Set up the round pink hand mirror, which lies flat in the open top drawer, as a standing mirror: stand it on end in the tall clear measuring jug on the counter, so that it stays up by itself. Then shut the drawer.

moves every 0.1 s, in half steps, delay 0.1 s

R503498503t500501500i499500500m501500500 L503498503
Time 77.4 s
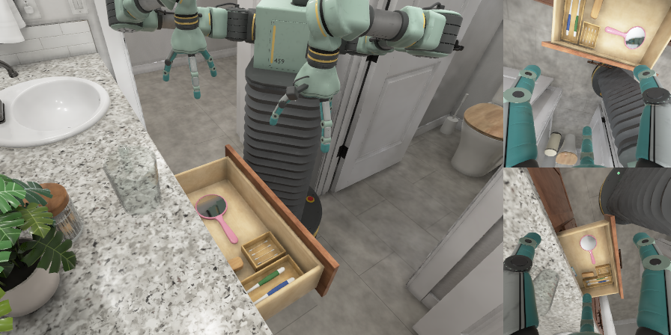C542 R465597453500600500598500478142t500418647i571541647m429541647e413564491 L542594395500600500402500521142t500582647i571459647m429459647e606548422

R504504498500502500500t500505500i496498500m504498500
R506514493500506500500
R510536483500514500500t500504500i496498500m504498500
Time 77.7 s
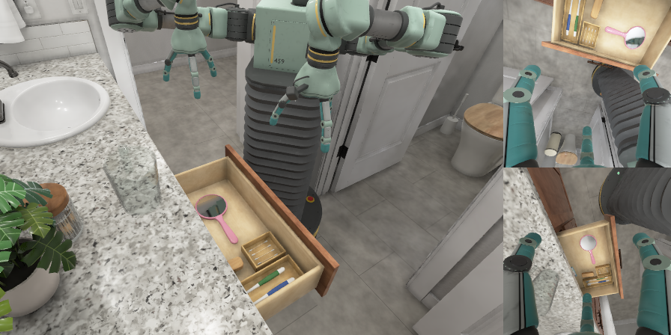C542 R465597453500600500598500478142t500420647i569540647m431540647e413564491 L542594395500600500402500521142t500582647i571459647m429459647e606548422

R514558472500522500500t500503500i497498500m503498500
R520584461500532500500t500502501i496498501m504498501
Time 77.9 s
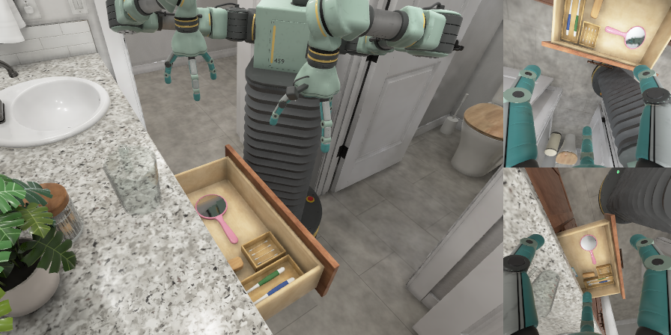C542 R466601451500600500597500474136t500424647i566538647m434538647e413567489 L542594395500600500402500521142t500582647i571459647m429459647e606548422

R522602451500540500500t500511502i485491503m515491503
R524614446498544501500t500502501i496497501m504497501
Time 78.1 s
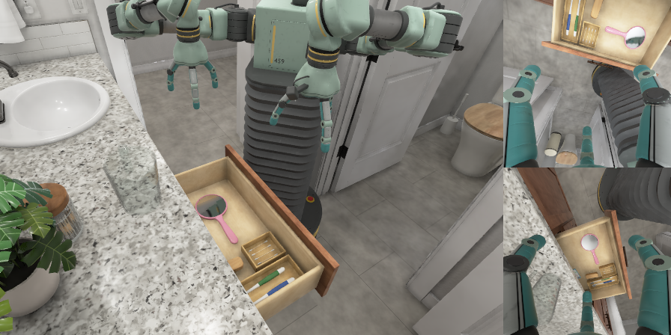C542 R467606449500600500595500468133t500425647i564537647m436537647e414570488 L542594395500600500402500521142t500582647i571459647m429459647e606548422

R524620441498546501500t500511502i485491502m515491502
R526622440498546501500t500495498i507504497m493504497
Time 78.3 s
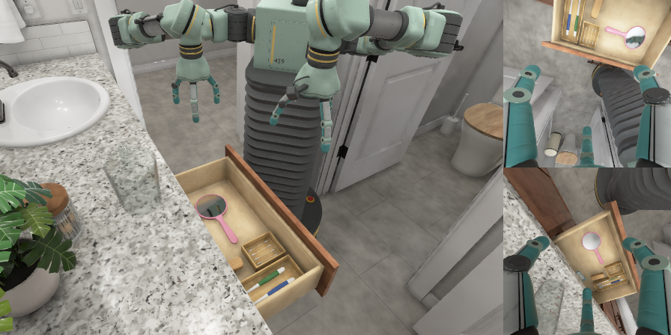C542 R469615444500600501590500456117t500431648i557533649m444533649e415576484 L542594395500600500402500521142t500582647i571459647m429459647e606548422

R526622440498546501500t500496498
R525622443498544501500i511506497m489506497
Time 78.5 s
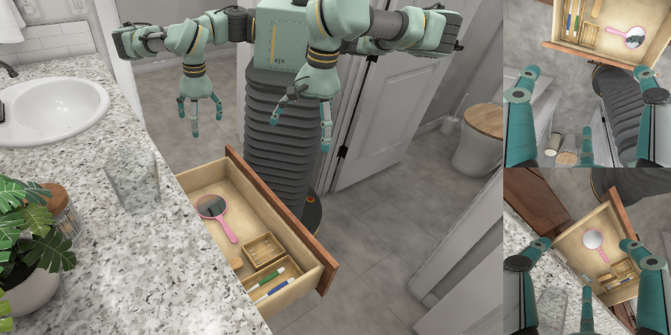C542 R470625439500600500583500445110t500433649i553531649m447531649e417583481 L542594395500600500402500521142t500582647i571459647m429459647e606548422

R524624446498544501500
R522626451500540500500
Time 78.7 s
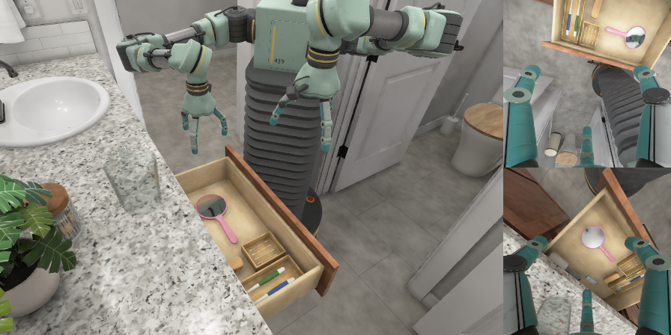C542 R472635434500600500576500435128t500427647i562536647m438536647e420591478 L542594395500600500402500521142t500582647i571459647m429459647e606548422

R520628456498536501500
R515630465498528501500
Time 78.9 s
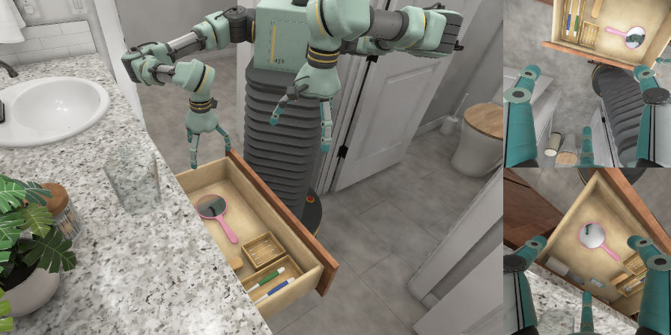C542 R474646429500600501567500426131t500427647i564536646m436536646e423598476 L542594395500600500402500521142t500582647i571459647m429459647e606548422

R512632473498522501500
R510636483498516501500
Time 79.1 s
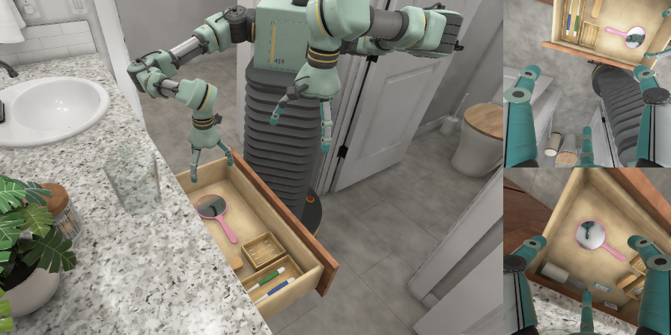C542 R475657426500600500560500420131t500426647i564536646m436537646e426605475 L542594395500600500402500521142t500582647i571459647m429459647e606548422

R507636490
R504630498
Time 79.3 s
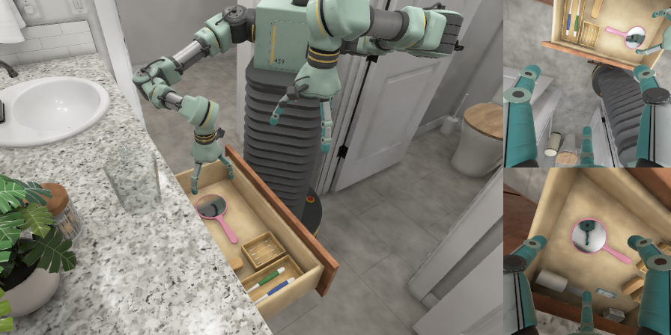C542 R476668424500600501556501417131t500426647i564537646m436537646e429612475 L542594395500600500402500521142t500582647i571459647m429459647e606548422

R503618501
R501594502
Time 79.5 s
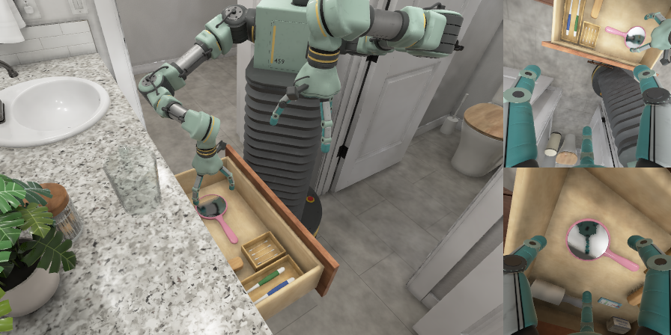C542 R477679423500600500554501416131t500426647i564537646m436537646e432619477 L542594395500600500402500521142t500582647i571459647m429459647e606548422

R502568504
R501540502
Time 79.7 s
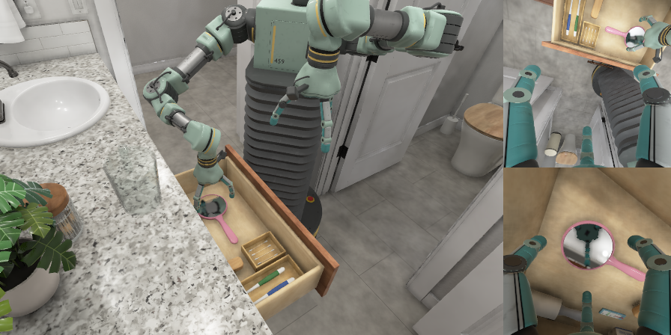C542 R477689423500600500554501416131t500426647i564537646m436537646e434624478 L542594395500600500402500521142t500582647i571459647m429459647e606548422

hold
hold
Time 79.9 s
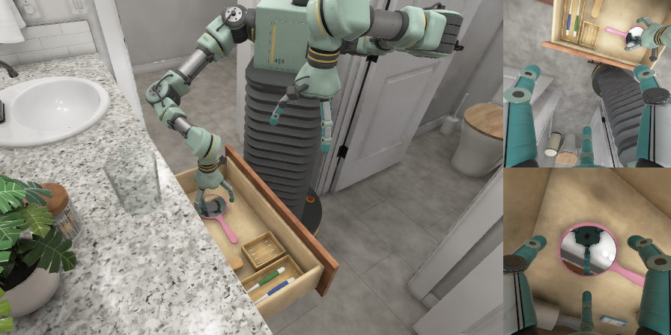C542 R477693423500600500554500416131t500426647i564537646m436537646e435626479 L542594395500600500402500521142t500582647i571459647m429459647e606548422

R501498502
hold
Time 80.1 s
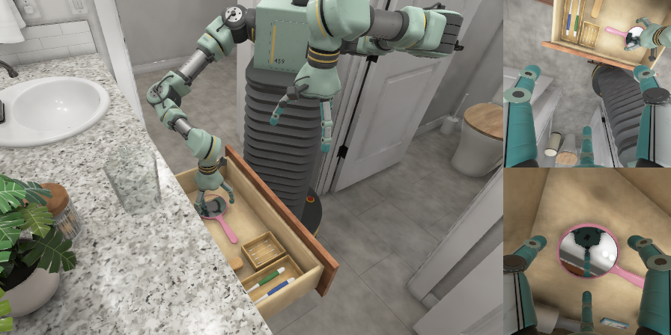C542 R477694423500600500554500416131t500426647i564537646m436537646e435627479 L542594395500600500402500521142t500582647i571459647m429459647e606548422

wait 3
R503496501
R503494503
hold
hold
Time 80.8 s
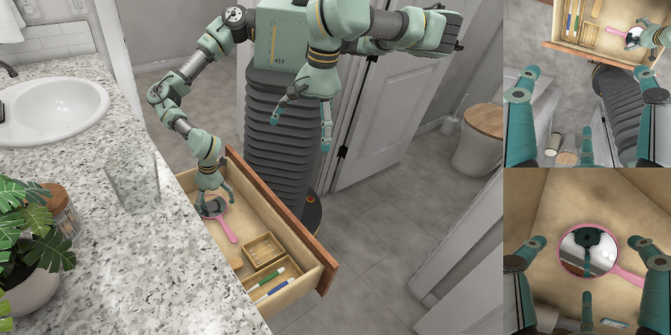C542 R477694423500600500554500416131t500426647i564537646m436537646e435627479 L542594395500600500402500521142t500582647i571459647m429459647e606548422

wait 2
R499502503
R498506505
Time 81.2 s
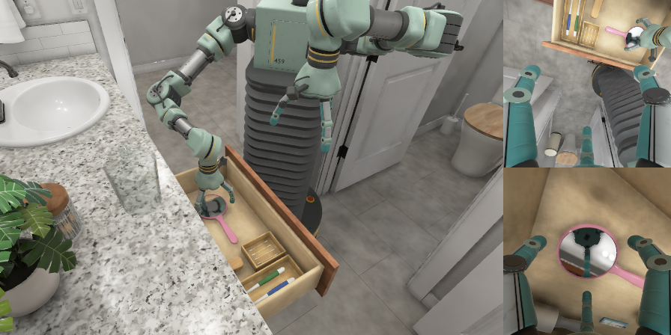C542 R477694423500600500554500416131t500426647i564537646m436537646e435627479 L542594395500600500402500521142t500582647i571459647m429459647e606548422

R498510505
R500512504
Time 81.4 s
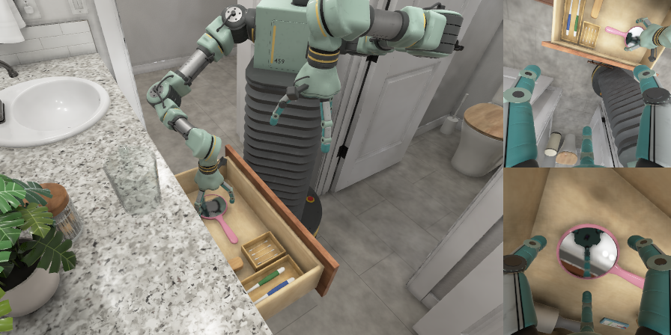C542 R477694423500600500554500416131t500426647i564537646m436537646e435627480 L542594395500600500402500521142t500582647i571459647m429459647e606548422

R501512502
R503512501
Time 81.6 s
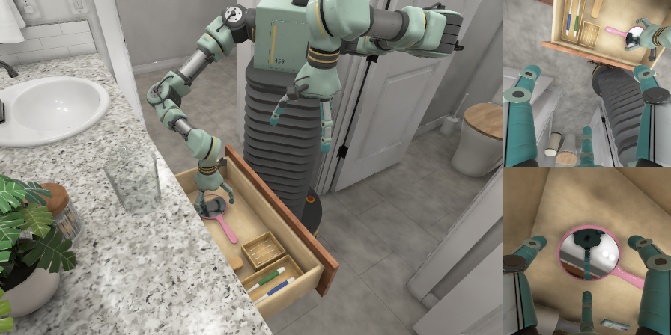C542 R476695424500600500554500416131t500426647i564537646m436537646e435627480 L542594395500600500402500521142t500582647i571459647m429459647e606548422

R503512501
R501512502
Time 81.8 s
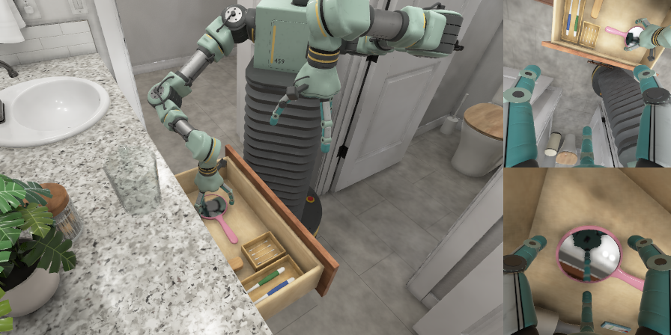C542 R476697424500600500554500416131t500426647i564537646m436537646e435628480 L542594395500600500402500521142t500582647i571459647m429459647e606548422

R501512502
R501512502
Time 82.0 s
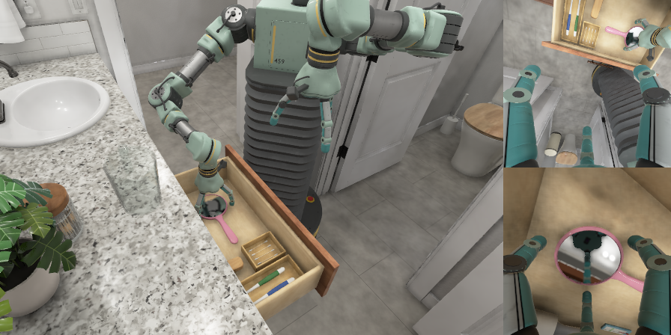C542 R476698424500600500554500416131t500426647i564537646m436537646e436629481 L542594395500600500402500521142t500582647i571459647m429459647e606548422

R501512502
R501512502
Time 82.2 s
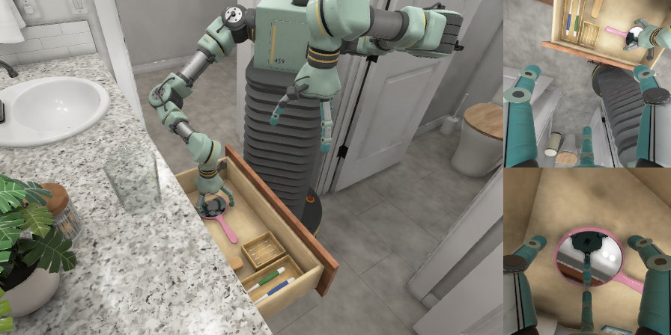C542 R476699424500600500554500416131t500426647i564537646m436537646e436629481 L542594395500600500402500521142t500582647i571459647m429459647e606548422

R501512502
R503512501
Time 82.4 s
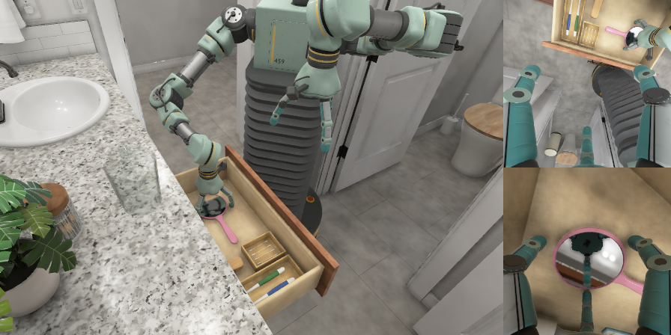C542 R476700424500600500554500416131t500426647i564537646m436537646e436630481 L542594395500600500402500521142t500582647i571459647m429459647e606548422

R502496504
R502496504
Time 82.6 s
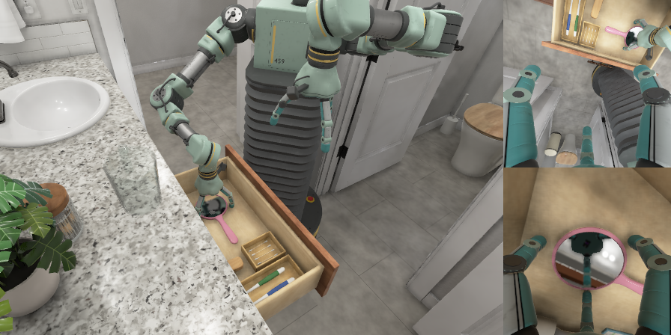C542 R476701424500600500554500416131t500426646i564536646m436536646e437630481 L542594395500600500402500521142t500582647i571459647m429459647e606548422

Ri500501500
R501496502500500500500
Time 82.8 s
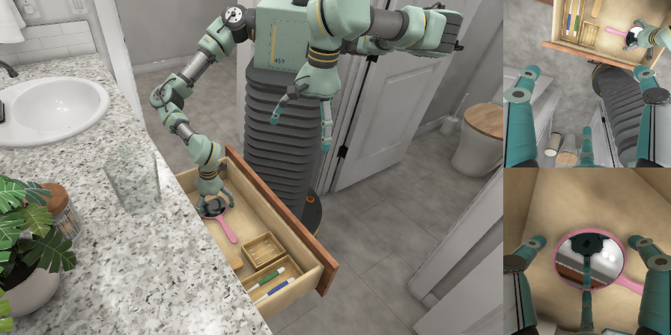C542 R476701424500600500554500416132t500426647i564537646m436537646e437630481 L542594395500600500402500521142t500582647i571459647m429459647e606548422

R501496502
Ri499501501
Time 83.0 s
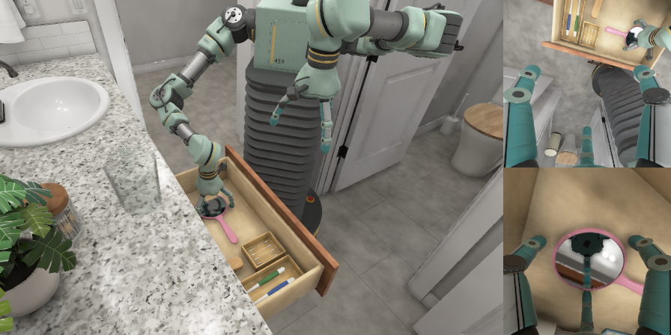C542 R476701424500600500554500416132t500426647i564537646m436537646e436630481 L542594395500600500402500521142t500582647i571459647m429459647e606548422

Rt500508500i492496500m508496500
Rt500512500i489493500m511494500
Ri490494500m511494500
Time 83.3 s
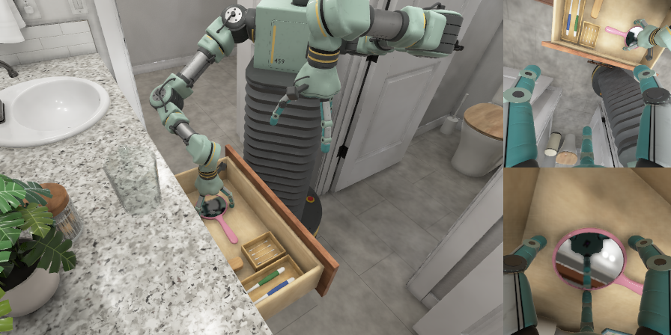C542 R476700424500600500554500416129t500428647i563537647m437536646e436630481 L542594395500600500402500521142t500582647i571459647m429459647e606548422

Rt500507500i489493500m511494500
Rt500504500i500501500m501500500
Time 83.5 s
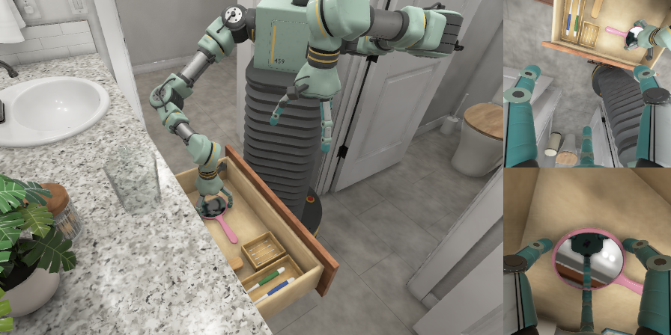C542 R476700424500600500554500416112t500436647i556532646m444532646e436630481 L542594395500600500402500521142t500582647i571459647m429459647e606548422

Rt500498501i496498501m504498501
Rt500502501i486493501m514493501
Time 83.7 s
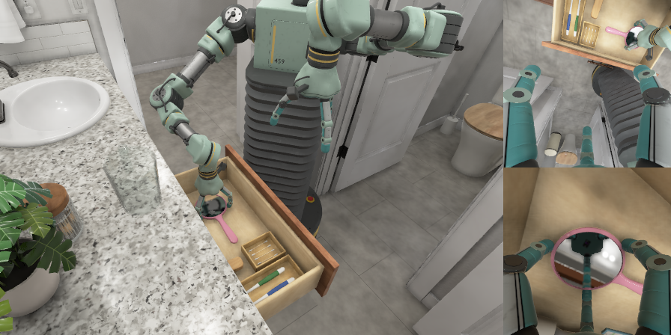C542 R476700424500600500554500416110t500438647i556531646m445531646e436630481 L542594395500600500402500521142t500582647i571459647m429459647e606548422

Rt500510502i476487500m524487500
Rt500515500i472485498m528485498
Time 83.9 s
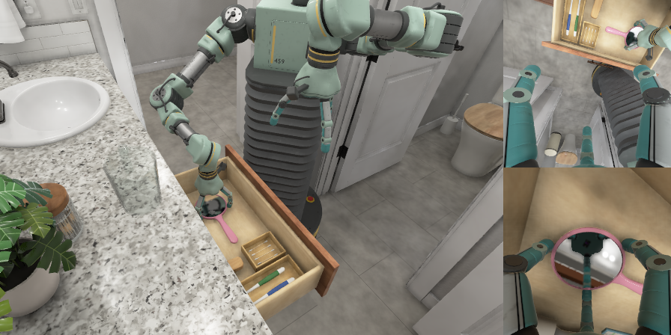C542 R476700424500600500554500416111t500437647i556531646m445531646e436630481 L542594395500600500402500521142t500582647i571459647m429459647e606548422

hold
Rt500515500
hold
R501498502
Rm527487498
hold
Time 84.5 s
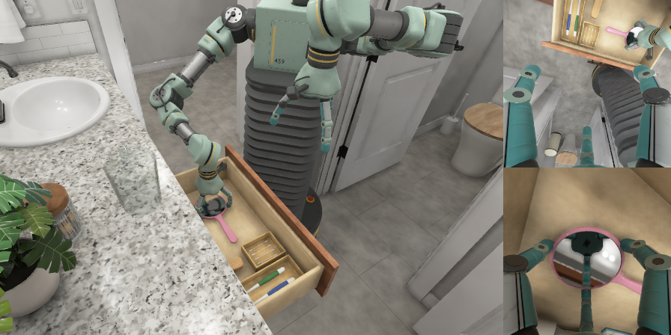C542 R476700424500600500554500416108t500437647i554530647m446529647e436630481 L542594395500600500402500521142t500582647i571459647m429459647e606548422

hold
R501486502
R501470502
R501440502
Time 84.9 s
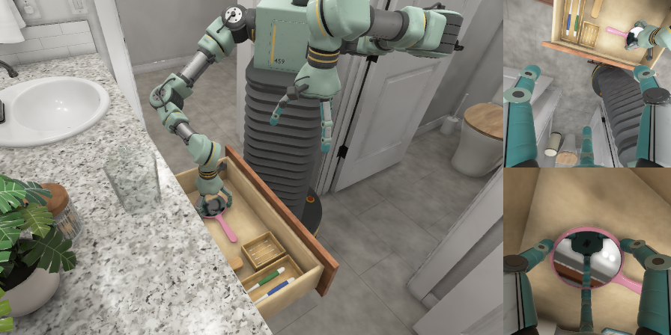C542 R476700424500600500554500416108t500437647i554529647m446529647e436630481 L542594395500600500402500521142t500582647i571459647m429459647e606548422

R503412501
R500384500
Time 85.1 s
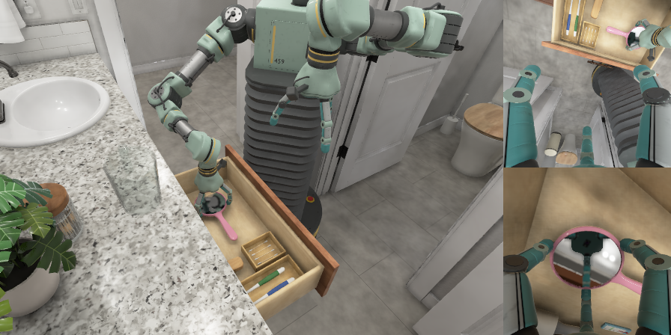C542 R476695424500600500554500416108t500437647i554529647m446529647e435628480 L542594395500600500402500521142t500582647i571459647m429459647e606548422

R500366500
R500356500501498502500
